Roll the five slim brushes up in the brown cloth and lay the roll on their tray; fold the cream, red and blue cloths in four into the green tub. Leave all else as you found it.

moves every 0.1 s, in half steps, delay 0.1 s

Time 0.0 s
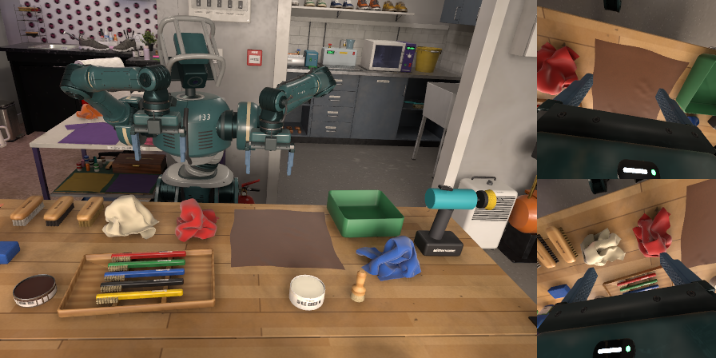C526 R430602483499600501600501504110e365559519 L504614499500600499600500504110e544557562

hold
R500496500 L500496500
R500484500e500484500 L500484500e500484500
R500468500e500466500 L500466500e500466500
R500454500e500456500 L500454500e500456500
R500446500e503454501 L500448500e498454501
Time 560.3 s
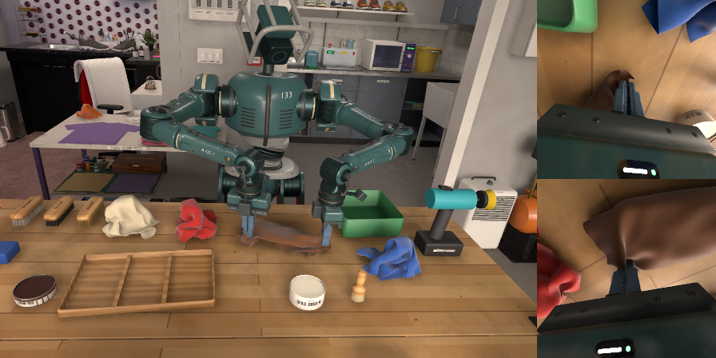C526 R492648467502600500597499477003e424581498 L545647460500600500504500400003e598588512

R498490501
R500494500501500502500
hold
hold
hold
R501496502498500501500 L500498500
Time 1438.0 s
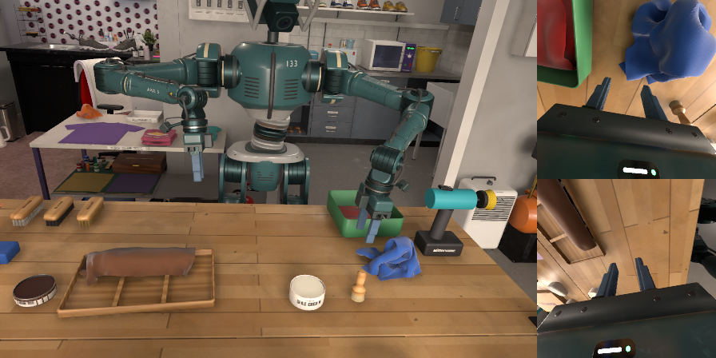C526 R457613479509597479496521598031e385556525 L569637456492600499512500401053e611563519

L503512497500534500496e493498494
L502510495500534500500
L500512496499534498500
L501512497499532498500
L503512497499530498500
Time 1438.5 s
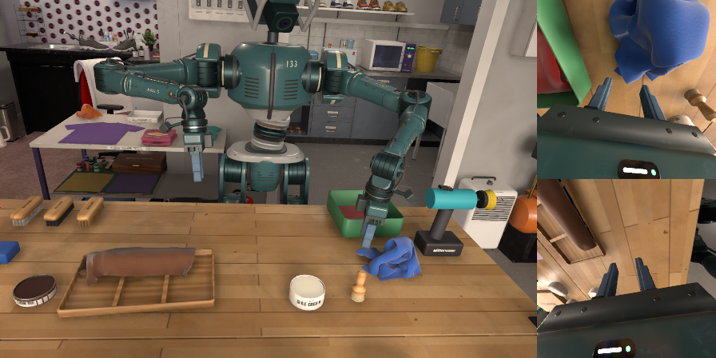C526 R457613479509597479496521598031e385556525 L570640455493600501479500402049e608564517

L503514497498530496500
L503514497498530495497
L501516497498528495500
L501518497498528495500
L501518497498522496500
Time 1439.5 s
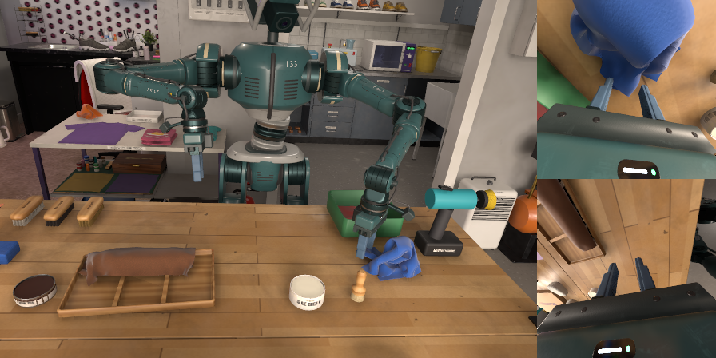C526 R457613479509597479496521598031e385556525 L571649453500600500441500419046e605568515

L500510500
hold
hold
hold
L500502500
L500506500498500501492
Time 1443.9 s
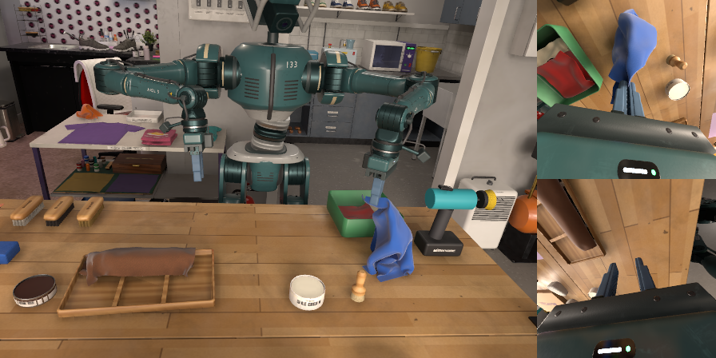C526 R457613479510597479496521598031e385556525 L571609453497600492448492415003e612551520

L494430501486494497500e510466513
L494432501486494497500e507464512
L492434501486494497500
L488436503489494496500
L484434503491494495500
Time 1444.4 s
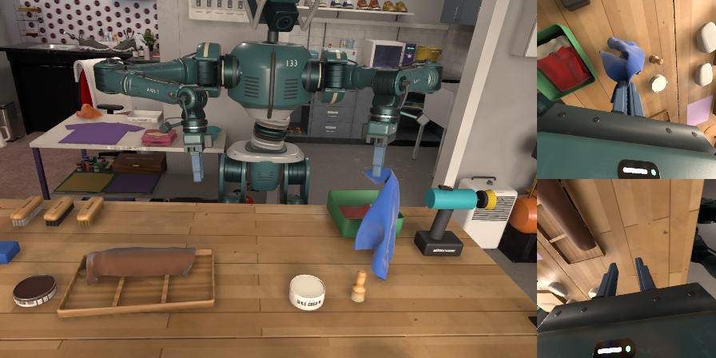C526 R457613479509597479496521598031e385556525 L569590453501598479453482414003e615543524

L476434504490494493500
L470434507490494491500
L465434509492494491500
L462436508493492490500e466456487
L459438507493492488500
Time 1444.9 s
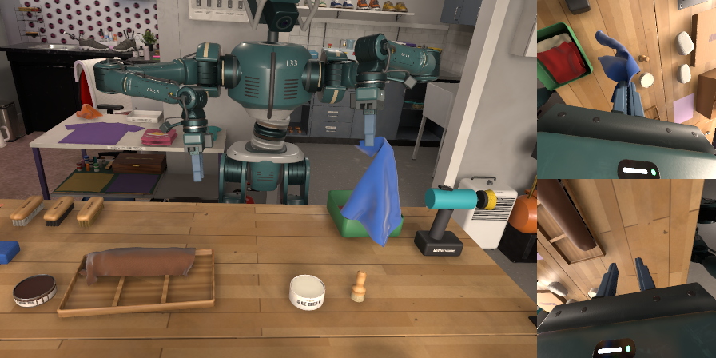C526 R457613479509597479496521598031e385556525 L561572455509595471457477413003e610535522

L458444510494494487500
L458450510495494489500
L460454509495494489500
L458460508495494489500
L456464509495494489500e452464490
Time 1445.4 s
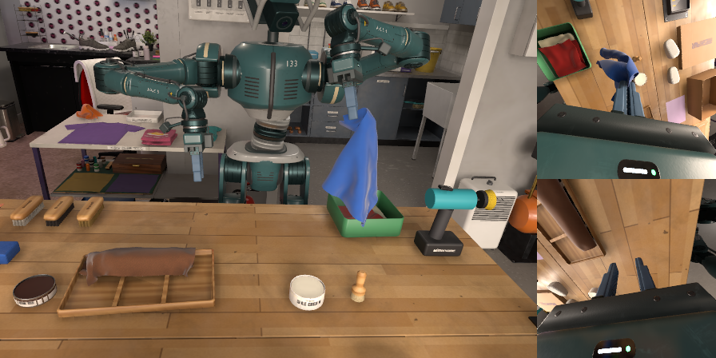C526 R457613479509597479496521598031e385556525 L549557458522592467460478411003e599524518

L453466507495492489500e446452497
L451466508494492487500e439450501
L451468508494494487500e435450507
L451472508495494489500e433456507
L451472508497494488500e432462508
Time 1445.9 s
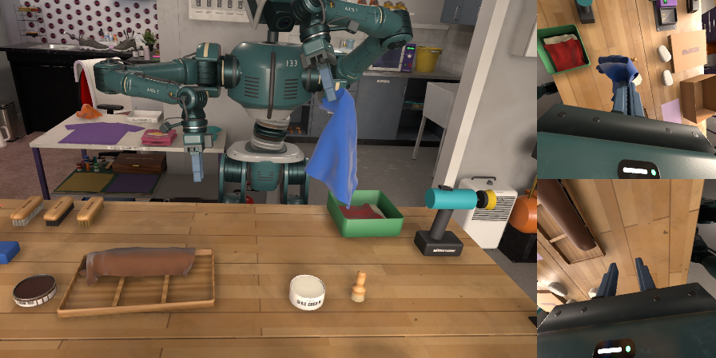C526 R457613479509597479496521598031e385556525 L536548460534587465463478410003e583512517

L453476507497494488500e430464509
L457478506498494490500e434468514
L461480506497496493500e441474515
L467484506497496493500e452484510
L476486504498496495500e462492503
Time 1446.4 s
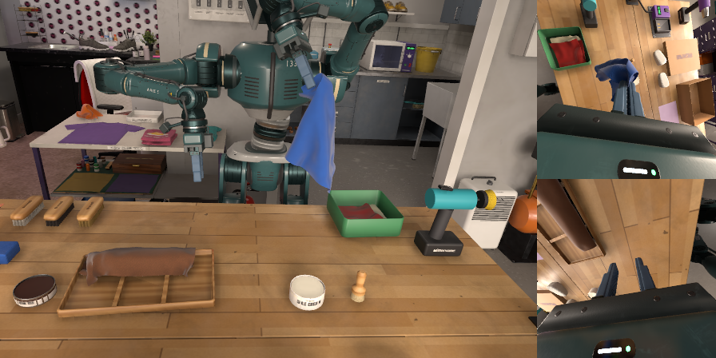C526 R457613479509597479496521598031e385556525 L524542462544582464466479408003e565503520

L487494501
hold
hold
hold
hold
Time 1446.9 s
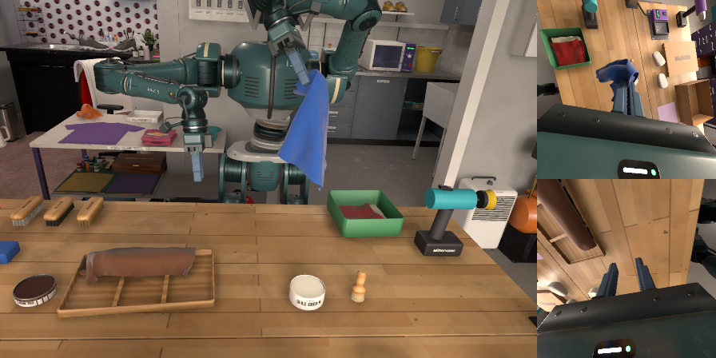C526 R457613479509597479496521598031e385556525 L522541462546581465467479408003e560502521

hold
hold
hold
hold
hold
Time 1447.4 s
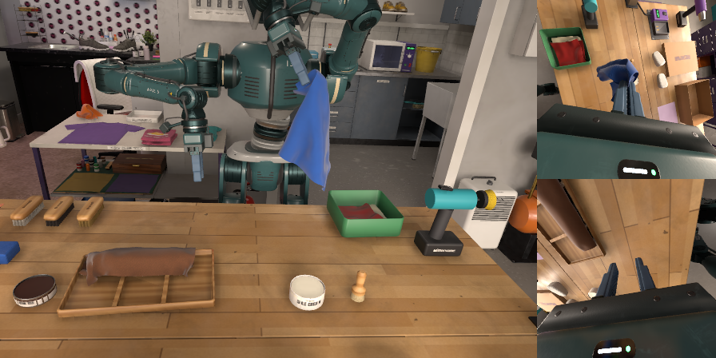C526 R457613479509597479496521598031e385556525 L522541462546581465467479408003e560502521

hold
hold
hold
hold
hold
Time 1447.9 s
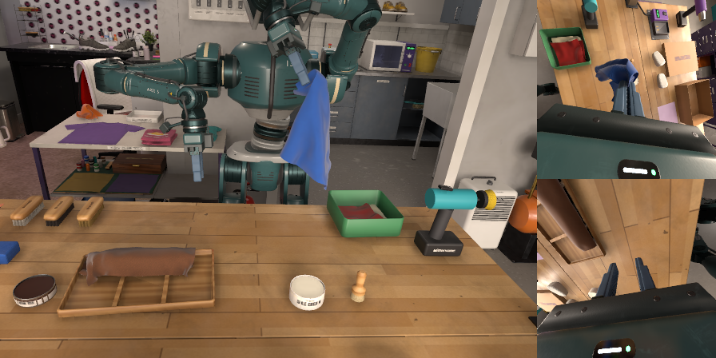C526 R457613479509597479496521598031e385556525 L522541462546581465467479408003e560502521

hold
hold
hold
hold
hold
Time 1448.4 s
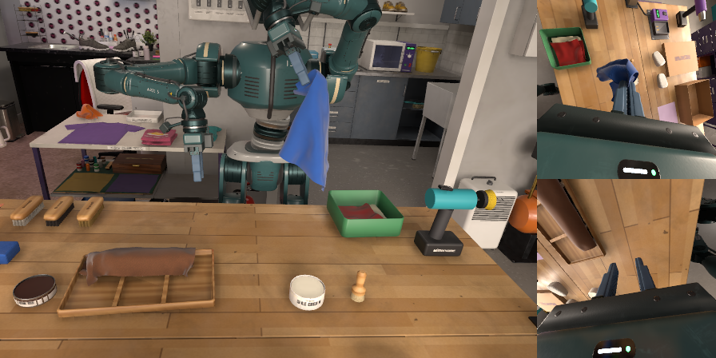C526 R457613479509597479496521598031e385556525 L522541462546581465467479408003e560502521

hold
hold
hold
hold
hold
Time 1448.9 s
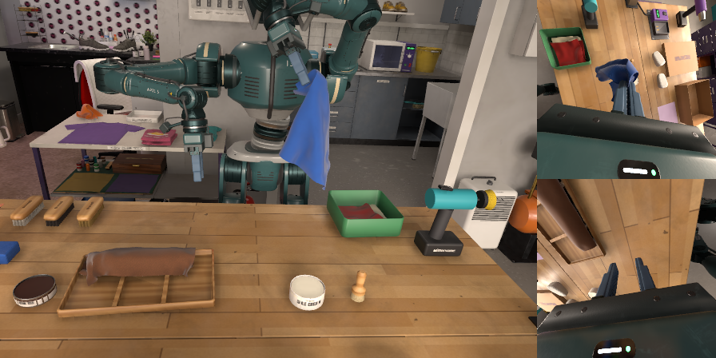C526 R457613479509597479496521598031e385556525 L522541462546581465467479408003e560502521

hold
hold
hold
hold
hold
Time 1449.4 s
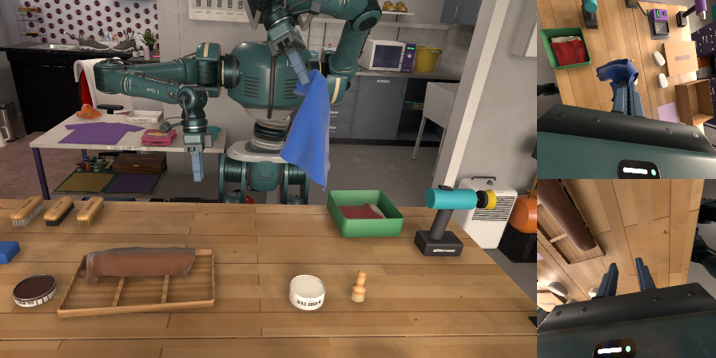C526 R457613479509597479496521598031e385556525 L522541462546581465467479408003e560502521

hold
hold
hold
hold
hold
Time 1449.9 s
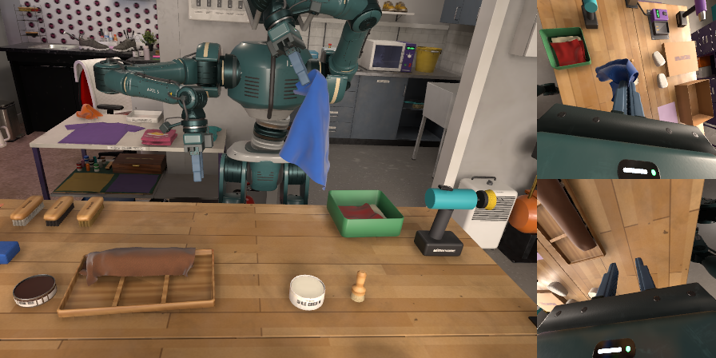C526 R457613479509597479496521598031e385556525 L522541462546581465467479408003e560502521

hold
hold
hold
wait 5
R505496498503500492500
R512494497506498484500
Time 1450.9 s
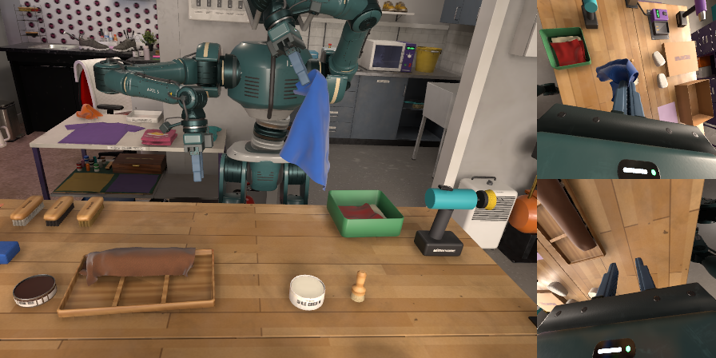C526 R457613479509597479496521598031e385556525 L522541462546581465467479408003e560502521

R515492495508498479500
R517492495508498474500
R519490494509496472500
R521488493511496469500
R523488492510496467500
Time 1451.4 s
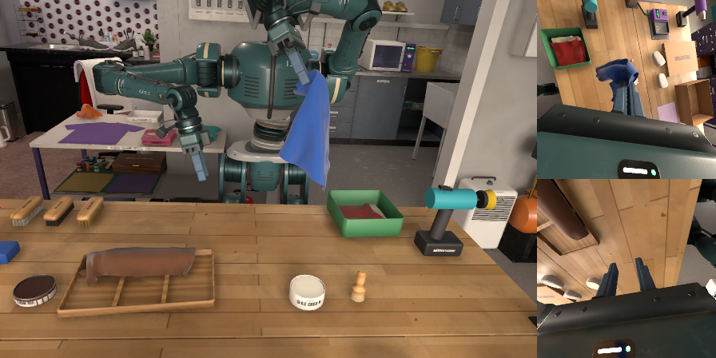C526 R461611478530595487498514599031e383558528 L522541462546581465467479408003e560502521

R525488491512498467500
R527488492511498465500
R527486492508496464503
R527486492508496464500e501516502
R527486492509496466500e502512499
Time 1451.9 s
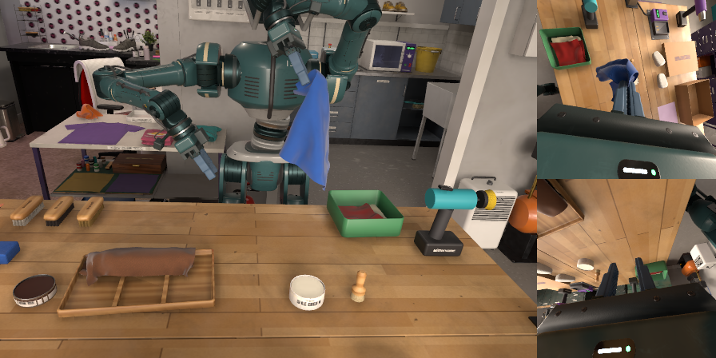C526 R468607476559581497498505600032e382562530 L522541462546581465467479408003e560502521

R527488492507498466500e501518502
R527488492505500467500
R527488492503500466500
R527488492501498467500
R532488493500498465500
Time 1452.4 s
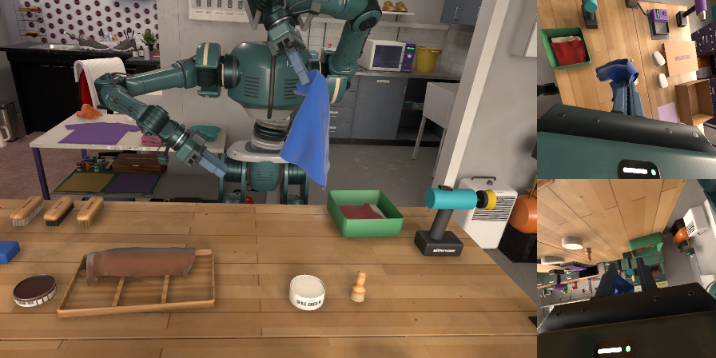C526 R475604474580561503497500600034e383568530 L522541462546581465467479408003e560502521

R534486492502500464500
R534486492502502464500
R534486494500500465500
R534488494500500465500e524558500
R534488492500500465500e529566502
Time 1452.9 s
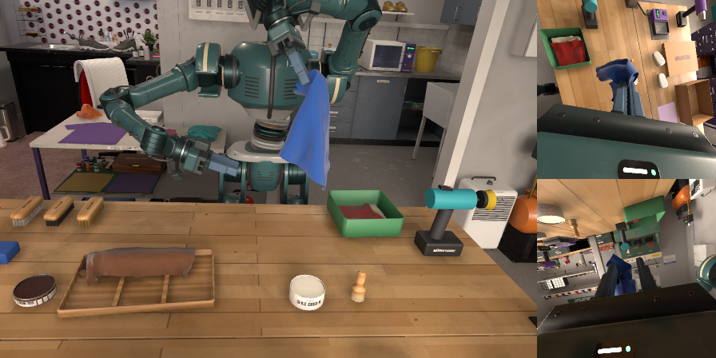C526 R484600471596528504496500600034e386578529 L522541462546581465467479408003e560502521

R530490493502500469500e532562503 L500500500
R526490495501500473500e533558505
R520492496501500478500e528548505
R515496495501502482500e523536503
R510496498e514520503
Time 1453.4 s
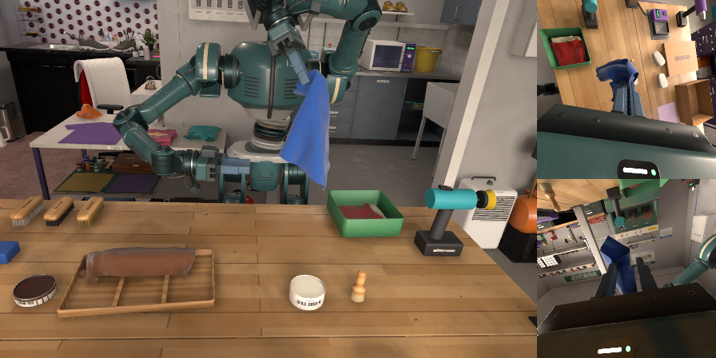C526 R492597470600501504496500600034e395594530 L522541462546581465467479408003e560502521

R504498500500500496500e505506502 L500498500499500498500
hold
R500500500500500500500
L500502500500498500500
R501500502501502502500 L500504500499492503500
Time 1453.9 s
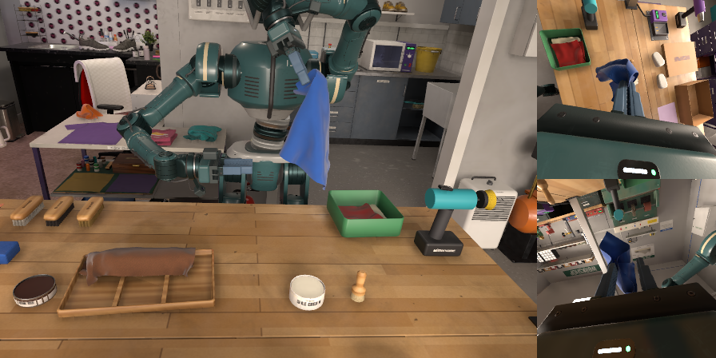C526 R493597469600496503497500600034e397597530 L522540462547581464466479408003e560502521

R503500503499504503500e497506508 L502506499499486503500e491498504
R503498503500508504500e497510512 L504508500497482503500
R503498503500510504503 L506508499496478506500
R505498502500510504500 L508510499496476506500
R507498501502510504500 L507512497496474506500
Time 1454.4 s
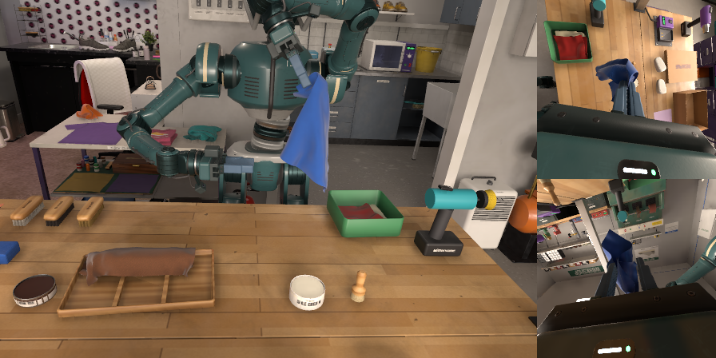C526 R494596470600499498502500600034e395598532 L523542462548582469480476405003e558502521

R506498504502512505500 L505512498496470506500
R506498504501512506500 L506512499496470506500
R506498504501512506500 L506514499496470506500
R506496504500512504500 L508514499497470508500e491506495
R506496504500512504500 L508514499497472508500
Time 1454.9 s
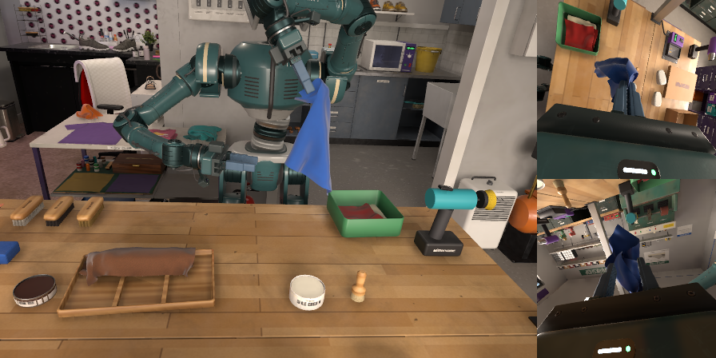C526 R496596471599504487513499599037e392595535 L525546461550584480508472404003e556505518

R506496504500512504500 L506512499497472508500
R508498503501512506500 L506512499499472507500
R508498503501514506503 L507514497501472508500
R509496505502514505500 L507516497500472509500
R509496505502514505500 L508514499500470509500
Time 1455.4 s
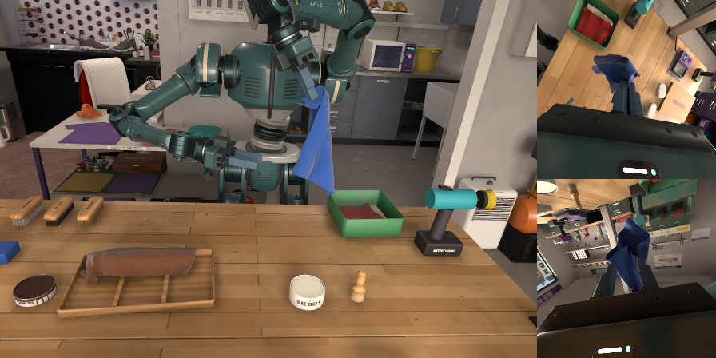C526 R498595472596509475525500597040e388591535 L527549461547588492535473411003e556508516

R511496504502514505500 L509514500500470511500
R511496504502514504500 L508516499499470512500
R513496505502514504500 L508516499498472510500
R511496506502514504500 L506514499500472509500e507506495
R510494507502512504500 L505514498500474509500e507504495
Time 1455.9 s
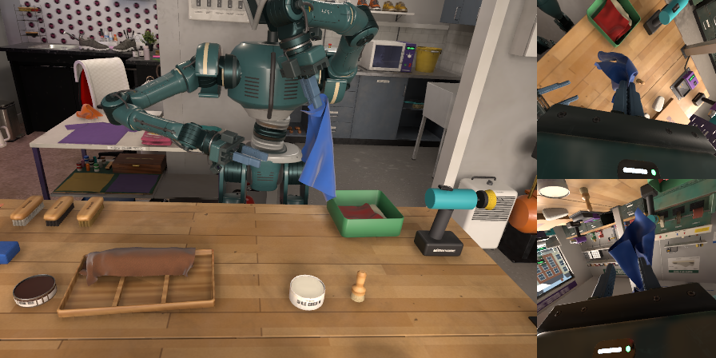C526 R501594473592513463538499593040e385578531 L529554461539592503561476425003e558512513

R503498503502510504503 L505512498500478509500e509506496
R501500502502510504500 L506510499501482508500
R501502502502508504500e512454482 L504506500501486506500
L502504499499492503500
hold
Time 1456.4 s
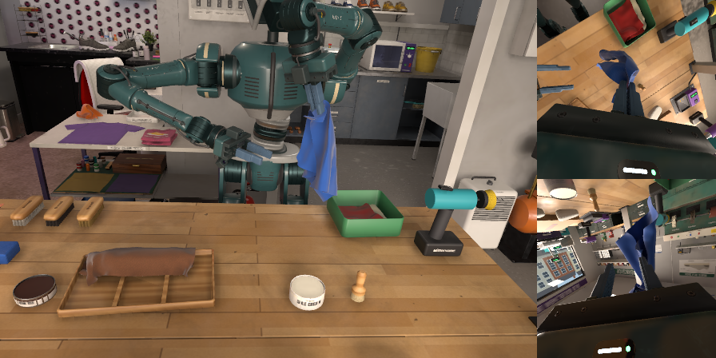C526 R502593474587516454547500588043e387558523 L530556460531595510576482438003e560513512

L498500501
hold
hold
hold
hold
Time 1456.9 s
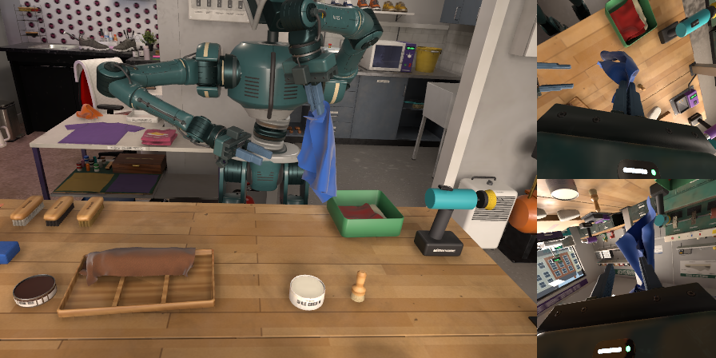C526 R502593474587517454547500588043e387557522 L530557460531595510577482439003e561513512

hold
hold
hold
hold
hold
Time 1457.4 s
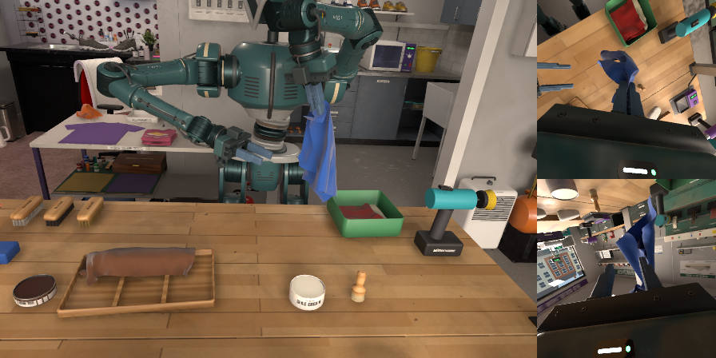C526 R502593474587517454547500588043e387557522 L530557460531595510577482439003e561513512

hold
hold
hold
hold
hold
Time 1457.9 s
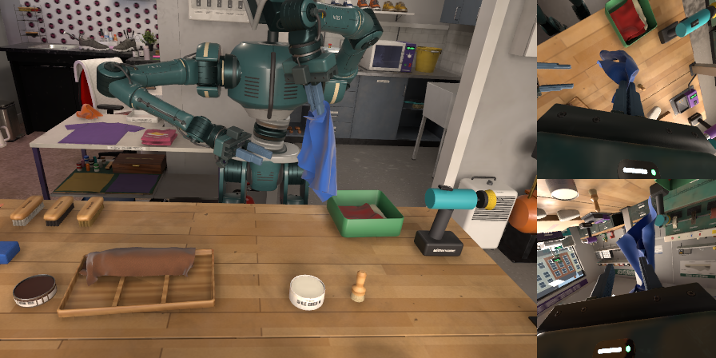C526 R502593474587517454547500588043e387557522 L530557460531595510577482439003e561513512

hold
hold
hold
hold
hold
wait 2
